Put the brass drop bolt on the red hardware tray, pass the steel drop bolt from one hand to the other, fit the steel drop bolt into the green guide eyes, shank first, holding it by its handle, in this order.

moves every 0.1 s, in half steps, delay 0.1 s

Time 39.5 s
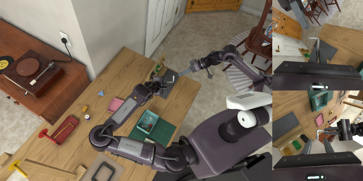C561 R570725407421561489458434437040e686711384 L550732397555560558501569427009e468682295

R499498498 L499498498500500500500
R499498496500500500488
R494502495
R488508495
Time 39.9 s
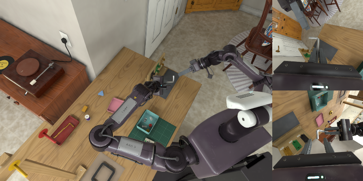C561 R570725407421561488458434438040e686711384 L550732397555560558501569427009e468682295

R478516496
R471522494502502499500
R467524493
R469522492
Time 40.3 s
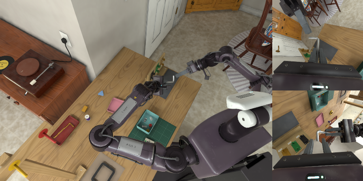C561 R566728406422561489458434437028e683714386 L550732397555560558501569427009e468682295

R476516495
R484510496
hold
hold
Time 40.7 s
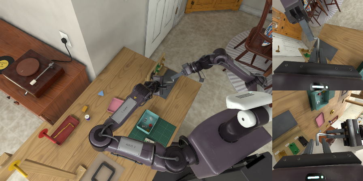C561 R560733405422561489458435437028e679717387 L550732397555560558501569427009e468682295

R501498498500502500472
hold
hold
hold
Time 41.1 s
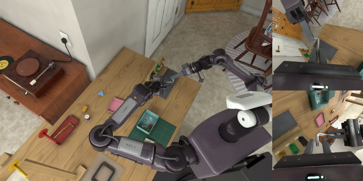C561 R560733405421561490457435438028e679717387 L550732397555560558501569427009e468682295

hold
hold
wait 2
L501500498500500500519
hold
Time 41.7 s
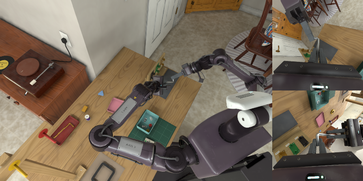C561 R560733405421561490457435438009e679717387 L550732397555560558501569427009e468682295

hold
hold
L499498498
hold
L496494493500500500522
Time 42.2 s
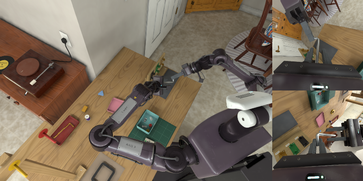C561 R560733405422561490457435438009e679717387 L550732397555560558501569427028e468682295

L490488486
R500498500504496501500 L479476477
R497496505511492503500 L465464464498498499500
R496492514524486504500 L455460459495492497500
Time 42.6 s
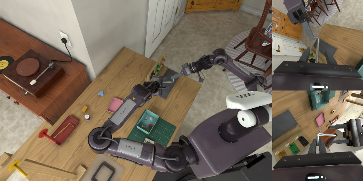C561 R560733406422561490458435437009e678717387 L547730395555560558501569427050e468681291

R495490524539478505500 L449460461492484494500
R493488533549472505500 L446466465489480491500
R492486538554470505500 L450472471487480489500
R493486540556468505500 L460480478487482491500
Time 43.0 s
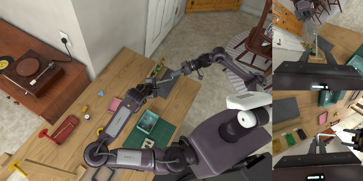C561 R559731411421561494471454416009e677715389 L536722387552561560512564424050e466681277

R493486540557468502500e491480513 L475486484492486494500
R493486540557468502500 L485492492495492497500
R495486539556468500500
R495486539558468500500
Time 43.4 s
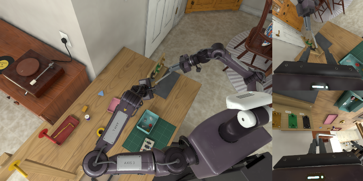C561 R557728420421561500495494400009e675711391 L530719383549563561524558422050e466681272

R493484540558466498500 L501498498
R492484538558466498500
R492486538557468496500
R492486538557468494500
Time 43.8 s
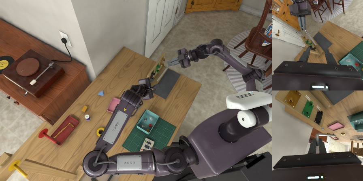C561 R555726429421561506521537409009e673708394 L530718384549563561524557422050e466681272

R492484538557468494500
R494486537557468494500
R494486537556466492500
R493486540555466490500
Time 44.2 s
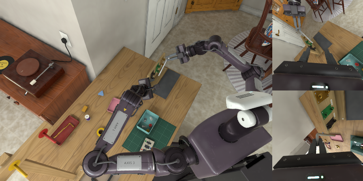C561 R553723438421560513542568440009e670705396 L529718384549563561524558422050e466681271

R492486538555468490500
R493490533551472489500
R493494527541478490500
R495498518527484494500
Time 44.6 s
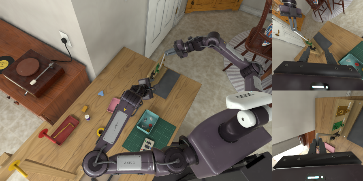C561 R551721447423560519558580483009e666701398 L529718384549563561523558422050e466681271

R496504509512492499500
R499504502504498501500
hold
hold
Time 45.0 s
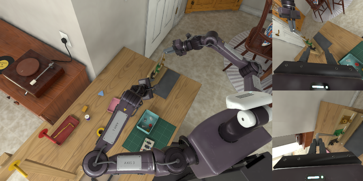C561 R550722450423560521561579498009e665701398 L530718384549563561523558422050e466681271

hold
hold
hold
R502496499 L504500499
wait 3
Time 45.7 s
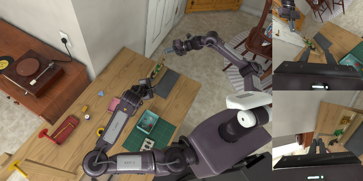C561 R550722450423560521561579498009e665700398 L530719384549563561523557422050e466681272

R501504498
R501510498
R501514498499500498500
R501514498
R501512498
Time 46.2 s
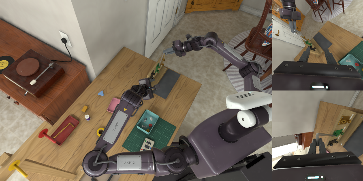C561 R550724450423560521561579498009e665701398 L530719384549563561523558422050e466681272

R501508498502500499500
R501504496504500499500
R501502496503500497500
R500502494507500496500
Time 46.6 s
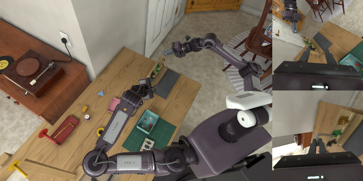C561 R550726450423561521562578499009e665702398 L530719384549563561523558422050e466681272

R497500488510500493500
R493500483516500491500
R490500478519500488500
R487502477519500488500
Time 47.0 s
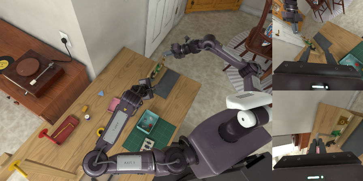C561 R549727448427563526566575505009e665701398 L530719384549563561524558422050e466681272

R488504479518498491500
R491504482514498492500
R494502485509500495500
R497500490506500498500
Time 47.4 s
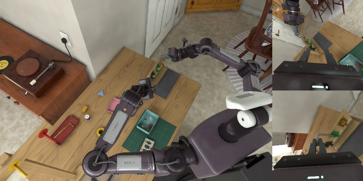C561 R546728443432565534572568515009e663701399 L530719384549563561523558422050e466681272

L501498498
hold
hold
R501508496
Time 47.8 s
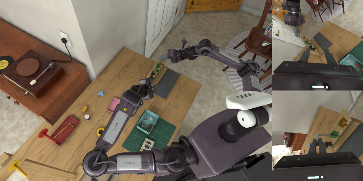C561 R546728443433565536573567516009e663701399 L530719384549563561523558422050e466681272

R499520496
R499534498
R501542498
R504542499500498500500
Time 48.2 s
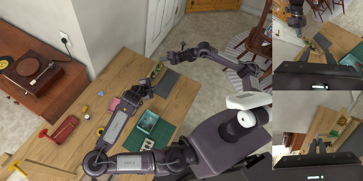C561 R545734442432565535573567516009e663703399 L530718384549563561524558422050e466681272

R504536499500494500500
R504524499500488500500e504500499
R506516498502482499500 Le501492504
R508508498500480500500
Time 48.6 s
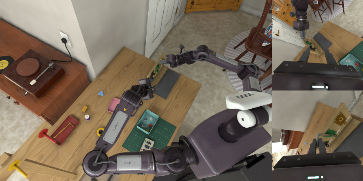C561 R546741442430565531571567521009e665705398 L530719384549563561524558422050e466681272

R508512498500480500500
R506526498499486498500
R504536499500492500500
R501546498
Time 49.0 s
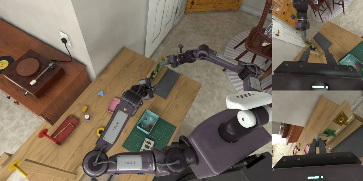C561 R547746443427565521568567530009e666705397 L530719384549563561523558422050e466680272

R501548498
R501544498
R501536498
R501522498
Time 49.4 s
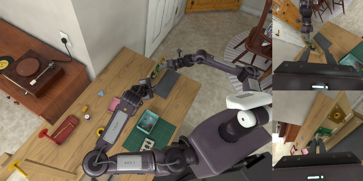C561 R547756442427565521568567530009e666709396 L530718384549563561523558422050e466680272

R501510498
hold
hold
R501500498499498498517
hold
